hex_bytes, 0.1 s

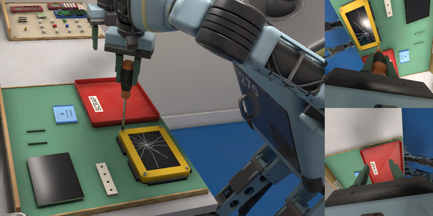R -101 543 1230, 1 100 2, 93 -2 36, 56. L -23 512 972, 1 100 1, -99 0 16, 29. Base. Camera 708, 7 52 85, 99 -13 0

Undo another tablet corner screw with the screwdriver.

8008008008008008007E48047F97CC800800800FFF800800800
